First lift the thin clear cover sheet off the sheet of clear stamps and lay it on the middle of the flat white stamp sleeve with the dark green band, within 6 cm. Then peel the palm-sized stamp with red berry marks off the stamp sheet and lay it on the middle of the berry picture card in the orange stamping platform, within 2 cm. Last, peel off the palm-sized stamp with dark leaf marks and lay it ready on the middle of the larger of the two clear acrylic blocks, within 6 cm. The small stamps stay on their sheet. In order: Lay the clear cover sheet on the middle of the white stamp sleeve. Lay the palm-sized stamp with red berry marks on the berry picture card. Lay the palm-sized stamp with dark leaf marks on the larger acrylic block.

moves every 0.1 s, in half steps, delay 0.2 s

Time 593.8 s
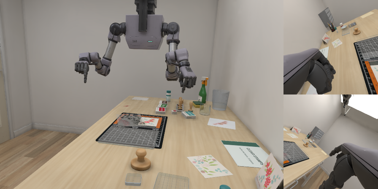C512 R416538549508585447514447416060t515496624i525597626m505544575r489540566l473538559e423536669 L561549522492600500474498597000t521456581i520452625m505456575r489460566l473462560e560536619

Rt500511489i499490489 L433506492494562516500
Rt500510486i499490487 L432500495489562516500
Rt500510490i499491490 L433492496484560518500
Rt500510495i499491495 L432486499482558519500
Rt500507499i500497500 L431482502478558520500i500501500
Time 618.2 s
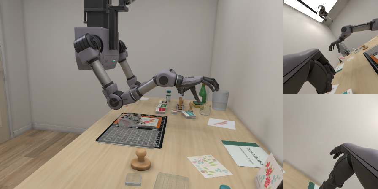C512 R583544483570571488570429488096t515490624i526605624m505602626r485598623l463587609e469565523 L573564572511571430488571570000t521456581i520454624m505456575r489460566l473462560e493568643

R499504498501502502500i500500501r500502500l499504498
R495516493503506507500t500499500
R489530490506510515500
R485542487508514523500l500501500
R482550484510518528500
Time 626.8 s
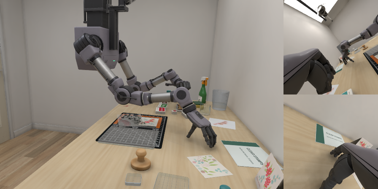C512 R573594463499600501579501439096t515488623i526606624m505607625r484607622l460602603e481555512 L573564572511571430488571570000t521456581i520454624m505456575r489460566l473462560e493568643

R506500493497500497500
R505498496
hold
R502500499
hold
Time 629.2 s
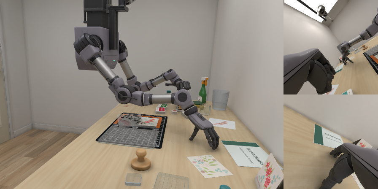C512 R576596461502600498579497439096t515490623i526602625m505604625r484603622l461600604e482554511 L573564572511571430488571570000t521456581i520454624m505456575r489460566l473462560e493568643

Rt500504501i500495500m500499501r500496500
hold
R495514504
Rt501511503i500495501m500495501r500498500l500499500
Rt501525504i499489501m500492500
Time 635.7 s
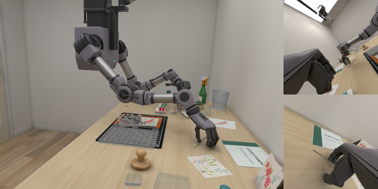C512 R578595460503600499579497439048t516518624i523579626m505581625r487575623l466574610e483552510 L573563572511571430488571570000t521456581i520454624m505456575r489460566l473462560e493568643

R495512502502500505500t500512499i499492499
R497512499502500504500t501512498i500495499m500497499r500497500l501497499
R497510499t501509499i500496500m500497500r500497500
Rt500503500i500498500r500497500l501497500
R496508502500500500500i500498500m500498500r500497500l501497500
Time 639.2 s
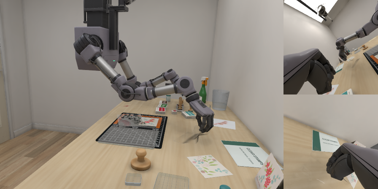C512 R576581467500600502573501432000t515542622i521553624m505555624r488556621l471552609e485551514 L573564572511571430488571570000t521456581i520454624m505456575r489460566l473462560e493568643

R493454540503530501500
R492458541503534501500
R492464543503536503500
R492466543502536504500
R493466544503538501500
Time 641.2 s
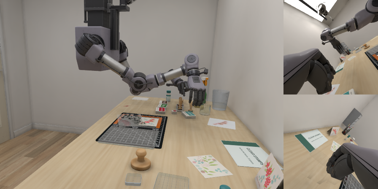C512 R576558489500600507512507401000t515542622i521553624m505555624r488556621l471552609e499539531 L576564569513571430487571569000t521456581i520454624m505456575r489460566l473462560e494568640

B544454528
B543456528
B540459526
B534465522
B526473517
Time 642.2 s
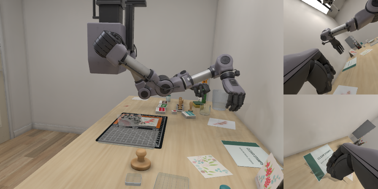C512 R610558471498600507525507403000t516542622i521553624m505555624r488556621l471552609e530539501 L600564551522571433477571567000t521456581i520454624m505456575r489460566l473462560e509568608

hold
hold
R502512484
R505524465498502501500
R505536447497504499500
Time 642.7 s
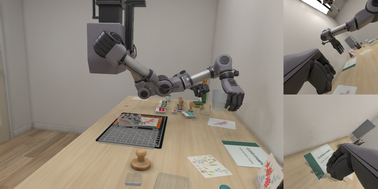C512 R610558472499600507525507403000t516542622i521553624m505555624r488556621l471552609e530539502 L600564551522571433477571567000t521456581i520454624m505456575r489460566l473462560e509568608

R509542440497504499500
R510550437496504500500
R510550439496504500500
R511550441495504498500
R511548445495506498500
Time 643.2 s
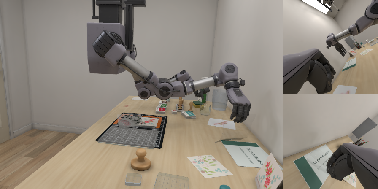C512 R612569458499600504522505403000t516542622i521553624m505555624r488556621l471552609e530541493 L600564551522571433477571567000t521456581i520454624m505456575r489460566l473462560e509568608

R511550450
R509550455497506499500
R507548460497504499500t502509497i499491497r500500501
R507546466497504499500
R506540473r500498499
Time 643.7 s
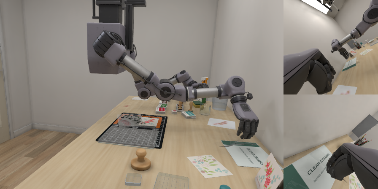C512 R615582444499600501518502402000t516542622i521553624m505555624r488556621l471552609e531541485 L600564551522571433477571567000t521456581i520454624m505456575r489460566l473462560e509568608

R506536478499502498500
R503532481
R502530484
R502524488m500498500r500500501
R501516493
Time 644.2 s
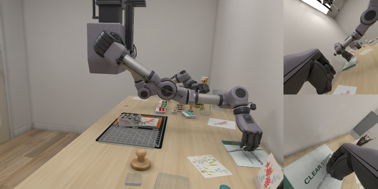C512 R616591438500600501516501401000t516541622i521552625m505554623r488555621l471552609e532539480 L600564551522571433477571567000t521456581i520454624m505456575r489460566l473462560e509568608

R501508497
R499504498t502511496m500497499r500498499l500499500
hold
hold
Rt501508497i500493497m500498499
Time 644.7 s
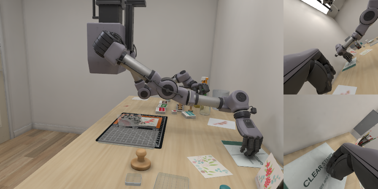C512 R616595437500600500516500401000t516541622i521552625m505554624r489555622l471551609e533538479 L600564551522571433477571567000t521456581i520454624m505456575r489460566l473462560e509568608

Rt500503499i500498499m500499500r500499500
R502498499t500499500i500501500m500501500r500501500l500501500
hold
Rt500501499i500499499m500501499r500502500l500502500
Rt500501499i500499499r500502500l500502500
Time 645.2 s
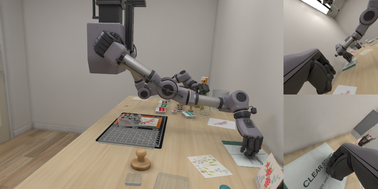C512 R617594436500600500516500401002t515538623i521555625m505555625r488555622l471551609e533538479 L600564551522571433477571567000t521456581i520454624m505456575r489460566l473462560e509568608

Rt500500499i500501499m500502499r500504500l499504500
Rt500495500i501508500m500508500r499508500l499504500
Rt500488500i501513499m500511500r499509500l497513500
Rt500483501i502517499m500514501r499509500l496517500
Rt500485501i501513500m500512501r499510500
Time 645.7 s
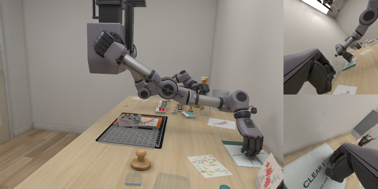C512 R617594436500600500516500401013t515534623i522561625m505561624r488562622l470556609e533538479 L600564551522571433477571567000t521456581i520454624m505456575r489460566l473462560e509568608

Rt500488501i501510501m500511501r499511500l498511500
Rt500490500i501508501m500510500r499512500l498510500
Rt500490500i501509501m500510500r499512500l497513500
Rt500489500i501510500m500510500r499512500l497513500
Rt500489500i501511500m500511500r499512500l498511499
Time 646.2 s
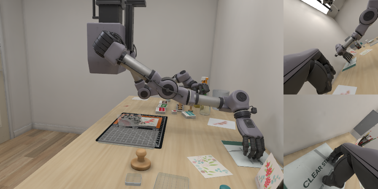C512 R617594436500600500516500401053t515513624i523580625m505580625r486579622l465578610e533538479 L600564551522571433477571567000t521456581i520454624m505456575r489460566l473462560e509568608

Rt500491500i501509500m500509500r499510500l498507498
Rt500495500m500506500l499504498
Rr500502500
Ri500501500
hold
hold
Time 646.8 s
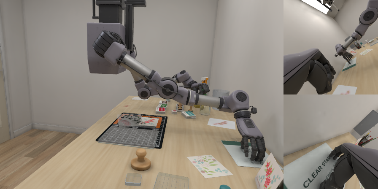C512 R617594436500600500516500401080t515499624i525594626m505594625r485594622l463590609e533538479 L600564551522571433477571567000t521456581i520454624m505456575r489460566l473462560e509568608

R500498500
hold
R500496500
hold
R498496501
R498496501
R500492500
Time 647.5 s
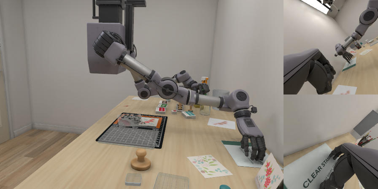C512 R617594436500600500516500401080t515499624i525594626m505594625r485594622l463590609e533538479 L600564551522571433477571567000t521456581i520454624m505456575r489460566l473462560e509568608

R502486499
R500480500
R499474503
R497468503
R495458504
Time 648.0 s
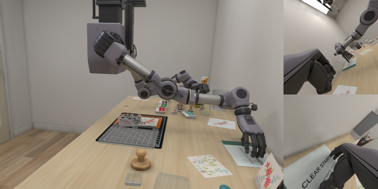C512 R616590436500600500516500401080t515499624i525594626m505594625r485594622l463590609e532539479 L600564551522571433477571567000t521456581i520454624m505456575r489460566l473462560e509568608

R491450504498498501500
R487448506497490499500
R482450508495480498500
R473456512492468497500
R467462514489456496500
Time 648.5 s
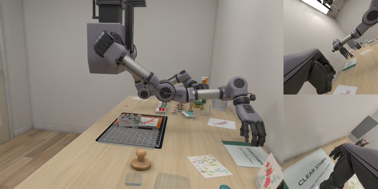C512 R614578438501600499521499402080t515499624i525594626m505594625r485594622l463590609e530541481 L600564551522571433477571567000t521456581i520454624m505456575r489460566l473462560e509568608

R462466512487448495500
R460470513486444493500
R460476513487442490500
R460482513488440488500
R461488510490440487500
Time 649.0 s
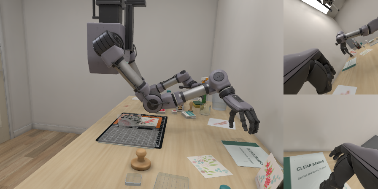C512 R606569441508599490559487420080t515499624i525594626m505594625r485594622l463590609e517556484 L600564551522571433477571567000t521456581i520454624m505456575r489460566l473462560e509568608

R461492510492442486500
R463494510494444485500
R462494508494444485500
R464494507494444487500
R468494507494448487500
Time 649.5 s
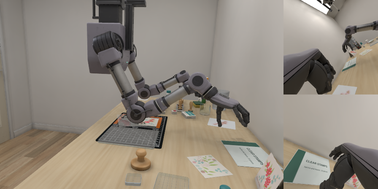C512 R596566444526596491588472461080t515499624i525594626m505594625r485594622l463590609e498568479 L600564551522571433477571567000t521456581i520454624m505456575r489460566l473462560e509568608

R475496507497458488500
R480498504499468492500
R487500501500482496500
hold
hold
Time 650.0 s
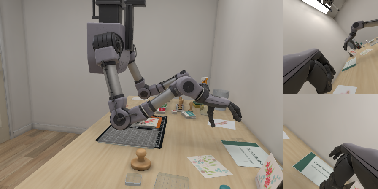C512 R589565446537593499593463498080t515499624i525594626m505594625r485594622l463590609e482571461 L600564551522571433477571567000t521456581i520454624m505456575r489460566l473462560e509568608

hold
hold
Rt500499500i500502500m500494499r500499500
Rt500495500i501505500m500474491r501483498l500498501
Rt500492500i501508500m500459474r504455480l507469499
Rt500491499i501508499m500460460r504449456l510448478
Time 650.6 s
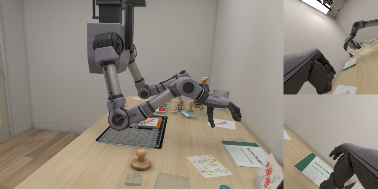C512 R589565446538593500593462499080t515498624i525595626m505590625r485593622l463590609e481571458 L600564551522571433477571567000t521456581i520454624m505456575r489460566l473462560e509568608

Rt500494499m500476461r502468450l509455453
Rm500491476r500490469l503482456
Rr500499489l500499476
Rm500500496r500500495l500500493
Rl500500496
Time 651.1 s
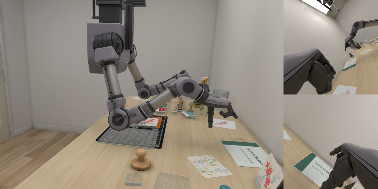C512 R589565446538593500593462499070t515488623i526602626m505544577r489540570l473537565e481571458 L600564551522571433477571567000t521456581i520454624m505456575r489460566l473462560e509568608

Rm500500499 B498501500
B493502500
B484503499
B474504499
B464505499
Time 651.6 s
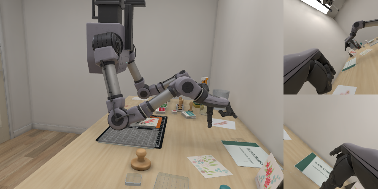C512 R588565446538593500593462499070t515488623i526602626m505544574r489540566l473537560e480571459 L599563552522571433477571567000t521456581i520454624m505456575r489460566l473462560e508568609

B456507499
B449509499
B444510498
B439510498
B434511498
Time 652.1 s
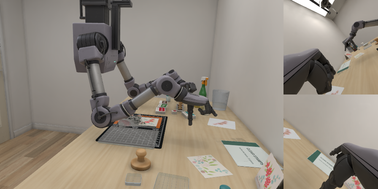C512 R567565452538593500593462498070t515488623i526602626m505544574r489540566l473537560e461571464 L578564557522571433478571567000t521456581i520454624m505456575r489460566l473462560e490568614

B430511498
B428512498
B428512498
B429512498
B431511498
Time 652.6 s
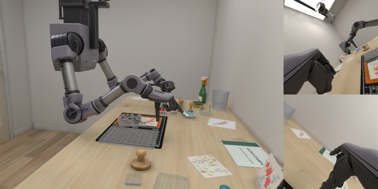C512 R531565461538593499593462497070t515488623i526602626m505544574r489540566l473537560e427571474 L543564566521571433478571567000t521456581i520454624m505456575r489460566l473462560e457568624

B432511498
B436510498
B441510498
B448509499
B456507499
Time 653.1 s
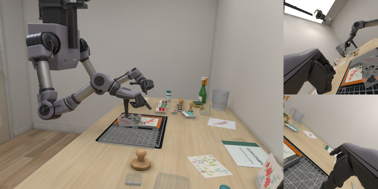C512 R497565470538593499593462497070t515488623i526602626m505544574r489540566l473537560e392571484 L509564576521571432478571567000t521456581i520454624m505456575r489460566l473462560e423568634

B463506499
B473504499
B481503499
B491502500
hold
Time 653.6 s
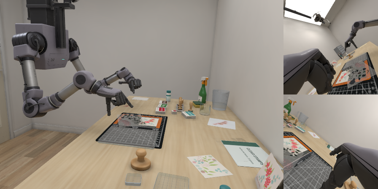C512 R477565476538593499593462496070t515488623i526602626m505544574r489540566l473537560e370571491 L490564581521571432479571567000t521456581i520454624m505456575r489460566l473462560e402568640

hold
hold
hold
hold
hold
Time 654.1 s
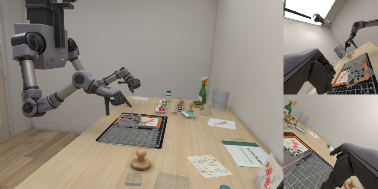C512 R477565476538593499593462496070t515488623i526602626m505544574r489540566l473537560e368571491 L490564581521571432479571567000t521456581i520454624m505456575r489460566l473462560e400568641

R501500502t500503501i500501500 L499500498
R501506508499498503500t500508501i500498500 L499504492500504500500
R505510515501498506500t500511501i499494500 L499510483502508499500
R509516525500496509500t500512500i499491500 L500514474504510500500
R512518532500494511500t500510496i499490499 L497518469504512500500
R511520535498494512500t500510491i499490495 L496518467504514500500
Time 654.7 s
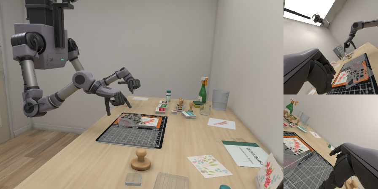C512 R477566478536593499593464497061t515496624i525599626m505544574r489540566l473537560e370571494 L489564580519571432481571568000t521456581i520454624m505456575r489460566l473462560e401568639

R511520535499494513500t500510487i499490490 L496518467504514500500
R511522535499494513500t500510488i499491487 L498518466504514500500
R511522535501494513500t500504493i499491489 L497518464503514501500
R508520534500496511500t500504497i500496494 L496518467504512500500
R508520534498496512500t500501500i500499500 L496518467504512500500
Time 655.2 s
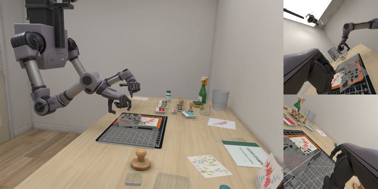C512 R479571486526597500597474502034t515513612i524581616m505544574r489540566l473537560e377571505 L488569571511573433489568572000t521456581i520454624m505456575r489460566l473462560e405567630

R511520535498494512500t501509498i500494498m500500498r500500498l500500498 L496518467504514500500
R513522534499494513500t500501499i500499499m500500501r500500499l500501500 L498518466504514500500
R512520532499494513500m500500501r500500501 L498516466504514500500
R508522534498494512500m500500501r500500501l500500501 L496518465504514500500
R509520535500494511500 L496518467504514500500
